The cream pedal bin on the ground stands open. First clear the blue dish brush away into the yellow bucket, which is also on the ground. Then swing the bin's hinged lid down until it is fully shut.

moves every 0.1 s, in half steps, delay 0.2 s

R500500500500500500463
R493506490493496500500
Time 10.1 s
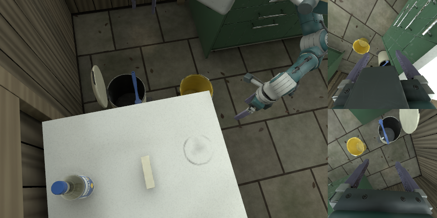C572 R486721443497599484404502528080e496667507 L587714322485599498442489419080e634659363

R483514475483488499500
R472522458471478500500
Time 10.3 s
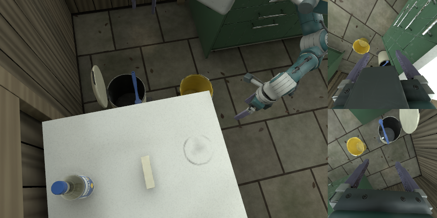C572 R486721442497599484404502528080e496667507 L587714322485599498442489419080e634659363

R464530442461472499500
R459534434454468499500
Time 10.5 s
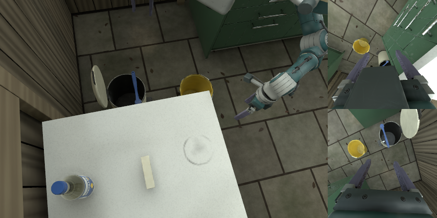C572 R484723439499597476403504523064e497668507 L587714322485599498442489419080e634659363

R456532433452468503500
R454530434451470506500
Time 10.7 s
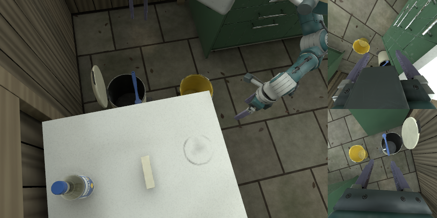C572 R480726433503593462401508511046e498669508 L587714322485599498442489419080e634659363

R455530436451472506500
R461526444457478507500
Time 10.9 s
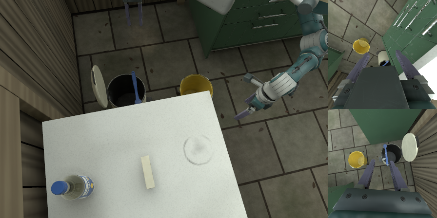C572 R476729426507585448400508498043e498671506 L587714322485599498442489419080e634659363

R471518457467484508500
R485510474480490506500
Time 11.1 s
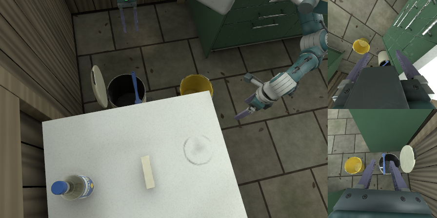C572 R471733420512575435401505488043e498674502 L587714322485599498442489419080e634659363

R493504490
hold
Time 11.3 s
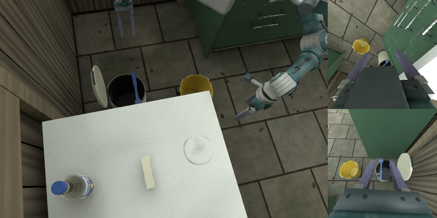C572 R469734416513568428402501482043e498678498 L587714322485599498442489419080e634659363

R500500500500500500500
R500500500
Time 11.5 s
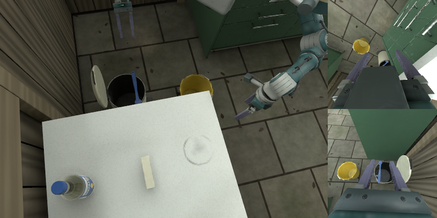C572 R468734415514567427402500481043e498679497 L587714322485599498442489419080e634659363

hold
hold
R500502500 L500502500
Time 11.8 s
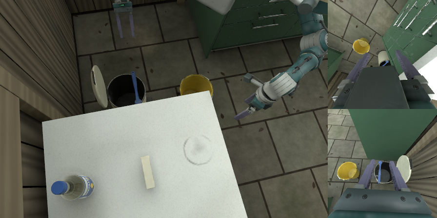C572 R468735415514567427402500481043e498679497 L587714322485599498442489419080e634659363

R500508500e501508497 L500506500e500506500
R500514500e501516497 L500514500e500514500
R500520500e499522498 L500520500e500522500
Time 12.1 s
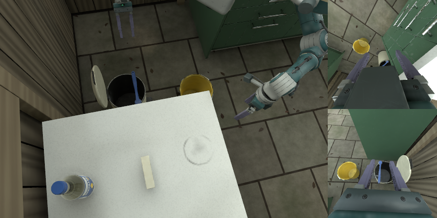C572 R468735415514567427402500481043e498679497 L587714322485599498442489419080e634659363

R500526500e497528499 L500526500e500528500
R500534500e497534499 L500534500e500534500
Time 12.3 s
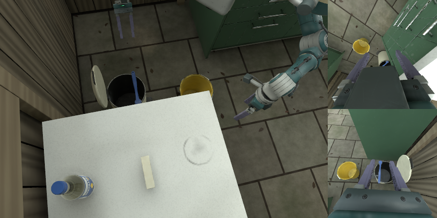C572 R468736415514567427402500481043e498680496 L587715322485599498442489419080e634661363

R500540500e499540498 L500540500e500540500
R500544500e501544497 L500546500e500542500
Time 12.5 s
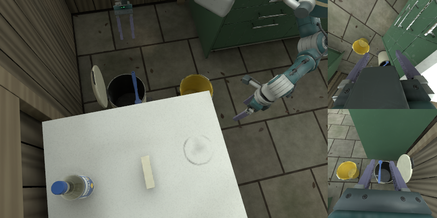C572 R468739415514567427402500481043e498683496 L587718322485599498442489419080e634663363

R500550500e501546494 L500552500e501546502
R500548500e499544496 L500548500e501544502
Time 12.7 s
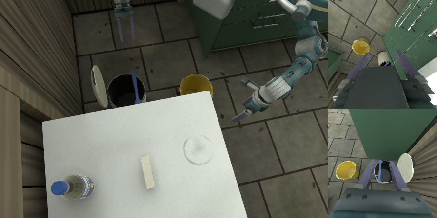C572 R468743415514567427402500481043e498687496 L587722322485599498442489419080e634667363

R500544500e499542498 L500544500e500542500
R500542500e500542500 L500542500e500542500
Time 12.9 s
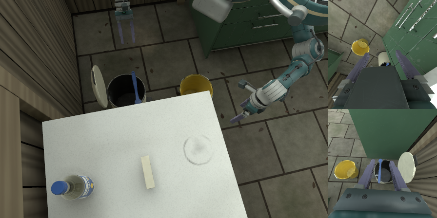C572 R468748415514567427402500481043e498692496 L587727322485599498442489419080e634672363

R500542500e500542500 L500540500e500542500
R500542500e500542500 L500540500e500542500
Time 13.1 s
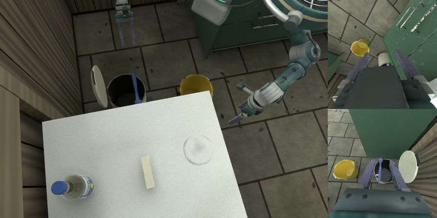C572 R468753415514567427402500481043e498696496 L587732322485599498442489419080e634676363

R500542500e499542498 L500542500e500542500
R500540500e500540500 L500540500e500540500
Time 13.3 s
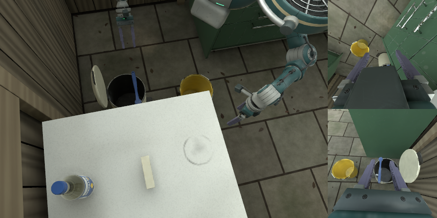C572 R468757415514567427402500481043e498701496 L587736322485599498442489419080e634681363

R500538500e498540501 L500538500e502540499
R500542500e498542501 L500542500e502542499
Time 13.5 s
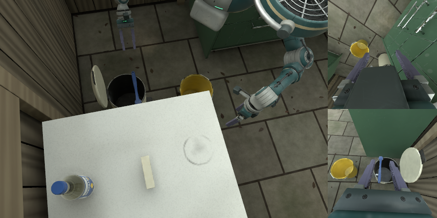C572 R468762415514567427402500481043e498705496 L587741322485599498442489419080e634685363

R500544500e499544498 L500546500e500544500
R500544500e501544497 L500544500e500542500
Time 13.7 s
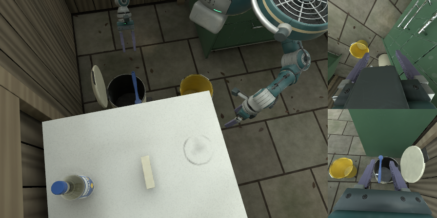C572 R468766415514567427402500481043e498709496 L587745322485599498442489419080e634689363

R500542500e500542500 L500542500e500542500
R500540500e498542501 L500540500e500542500
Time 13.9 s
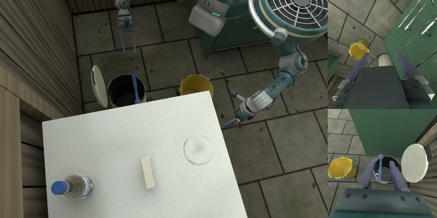C572 R468770415514567427402500481043e498714496 L587750322485599498442489419080e634694363

R501544502e500544500 L500544500e500544500
R498544501e499544498 L500544500e500544500
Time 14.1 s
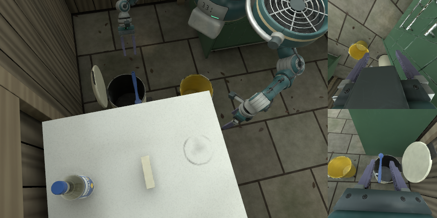C572 R468776415514567427402500481043e498720496 L587755322485599498442489419080e634701363

R500542500e499542498 L501542502e500542500
R500540500e499542498 L500540500e500542500
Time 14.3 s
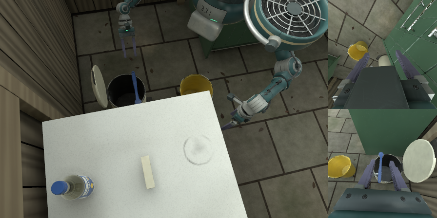C572 R468779415514567427402500481043e498723496 L587759322485599498442489419080e634703363

R500542500e500542500 L500542500e500542500
R500542500e498542501 L500540500e500542500
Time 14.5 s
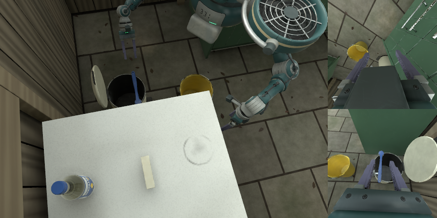C572 R468784415514567427402500481043e498727496 L587763322485599498442489419080e634707363

R500544500e499544498 L500544500e500544500
R500544500e499544498 L500544500e500544500
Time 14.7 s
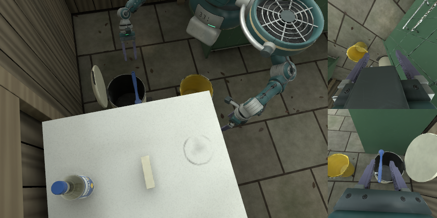C572 R468788415514567427402500481043e498732496 L587767322485599498442489419080e634712363

R500542500e500544500 L500544500e500542500
R500542500e500542500 L500542500e500542500
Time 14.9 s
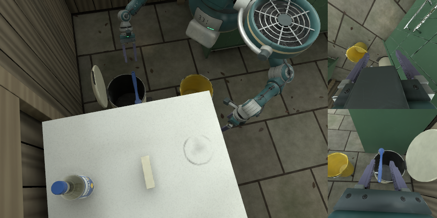C572 R468793415514567427402500481043e498736496 L587772322485599498442489419080e634716363

R500542500e500542500 L500540500e500542500
R500540500e498542501 L500540500e500542500
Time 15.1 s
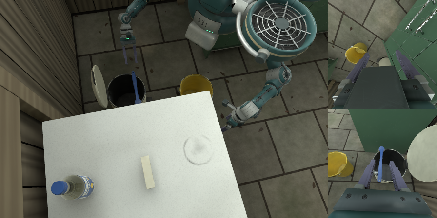C572 R468797415514567427402500481043e498741496 L587776322485599498442489419080e634721363

R500542500e498544501 L500542500e500542500
R500544500e500544500 L500544500e500544500
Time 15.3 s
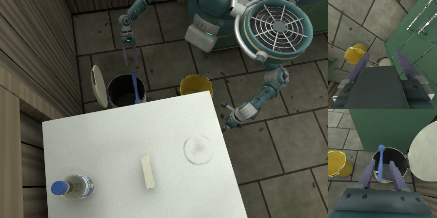C572 R468802415514567427402500481043e498745496 L587781322485599498442489419080e634725363

R500544500e499544498 L500544500e500544500
R500544500e499544498 L500546500e500544500
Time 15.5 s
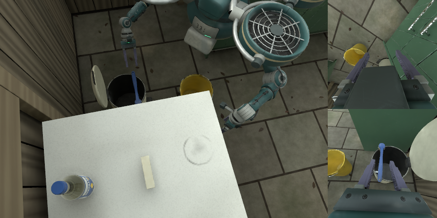C572 R468806415514567427402500481043e498749496 L587785322485599498442489419080e634729363

R500542500e500542500 L500542500e500542500
R500544500e499544498 L500544500e500542500
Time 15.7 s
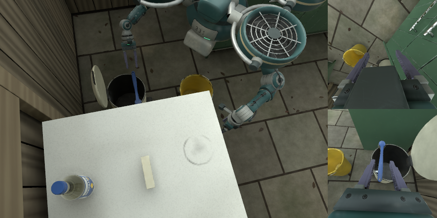C572 R468811415514567427402500481043e498754496 L587790322485599498442489419080e634734363

R500542500e500542500 L500542500e500542500
R500542500e500542500 L500540500e500542500
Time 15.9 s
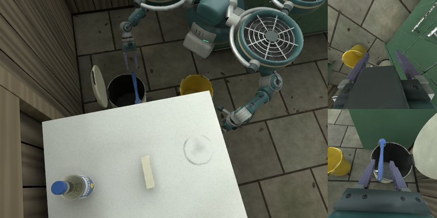C572 R468815415514567427402500481043e498758496 L587794322485599498442489419080e634739363

R500540500e500542500 L500540500e500542500
R500542500e500542500 L500542500e500542500
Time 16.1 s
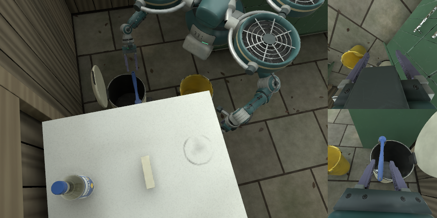C572 R468819415514567427402500481043e498763496 L587799322485599498442489419080e634743363

R501542502e500542500 L500542500e500542500
R501538502e498540501 L500538500e500542500
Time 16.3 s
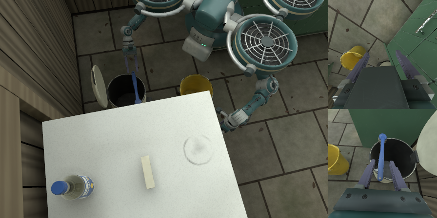C572 R468824415514567427402500481043e498767496 L587803322485599498442489419080e634747363

R500532500e498538504 L500532500e502538499
R499526498e497534502 L500528500e502534499
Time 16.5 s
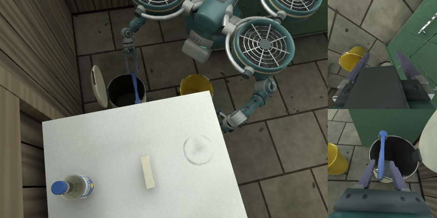C572 R468828415514567427402500481043e498772496 L587807322485599498442489419080e634752363

R500520500e498524501 L500520500e502524499
R500512500e500512500 L500512500e500512500
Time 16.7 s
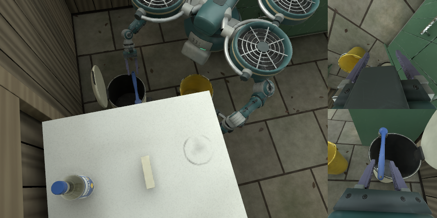C572 R468832415514567427402500481043e498775496 L587811322485599498442489419080e634756363

R500506500
hold
